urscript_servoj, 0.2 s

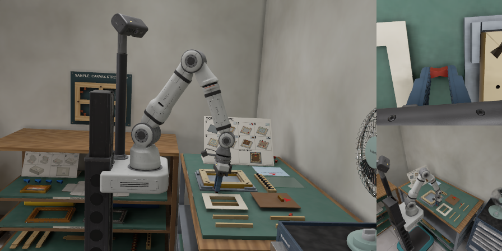R joints 20 26 133 -6 29 -16, 388 -131 45, -13 0 -99, -2 100 0, 23. Torso joints 525. Base. Camera 115 -1639 567, 8 98 -16, 100 -8 5
servoj([0.3507, 0.4569, 2.3129, -0.0994, 0.4994, -0.2761])
rq_move(202)
set_torso([0.525])
set_base([0.000, 0.000, 0.0000])

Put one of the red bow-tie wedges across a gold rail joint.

servoj([0.3199, 0.3731, 2.3313, -0.0996, 0.5642, -0.3191])
rq_move(221)
set_base([0.000, 0.000, 0.0002])
